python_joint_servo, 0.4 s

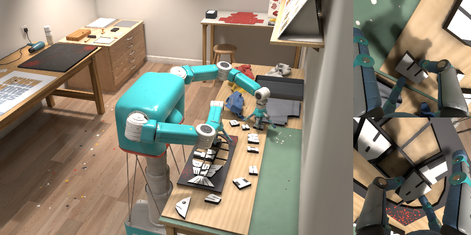R joints 83 -3 -74 79 76 -91 1, 320 130 58, 0 -2 -100, -10 100 -2, 40, tips 0 -27 123, 87 0 116, 0 26 123, -87 0 116. L joints 67 61 -72 78 -93 78 -69, 531 376 38, 0 0 -100, -16 -99 0, 38, tips 0 25 123, 95 0 110, 0 -26 123, -94 0 111. Torso joints 420. Base. Camera 663 -1400 1212, -30 79 -54, 94 33 -4
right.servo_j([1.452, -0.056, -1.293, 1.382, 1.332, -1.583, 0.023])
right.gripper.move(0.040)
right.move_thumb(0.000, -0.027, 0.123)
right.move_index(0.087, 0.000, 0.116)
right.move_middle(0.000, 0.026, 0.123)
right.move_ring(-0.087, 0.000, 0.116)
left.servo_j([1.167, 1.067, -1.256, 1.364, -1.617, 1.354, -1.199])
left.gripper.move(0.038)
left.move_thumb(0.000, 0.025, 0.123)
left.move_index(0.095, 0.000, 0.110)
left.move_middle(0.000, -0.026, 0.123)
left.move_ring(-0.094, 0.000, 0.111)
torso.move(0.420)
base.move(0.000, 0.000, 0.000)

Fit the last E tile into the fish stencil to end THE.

right.servo_j([1.439, -0.060, -1.306, 1.374, 1.321, -1.570, 0.019])
right.gripper.move(0.025)
right.move_thumb(0.000, -0.022, 0.122)
right.move_middle(0.000, 0.020, 0.121)
right.move_ring(-0.091, 0.000, 0.113)
left.servo_j([1.161, 1.063, -1.258, 1.358, -1.621, 1.347, -1.202])
left.gripper.move(0.018)
left.move_thumb(0.000, 0.023, 0.122)
left.move_index(0.096, 0.000, 0.109)
left.move_middle(0.000, -0.021, 0.122)
left.move_ring(-0.096, 0.000, 0.108)
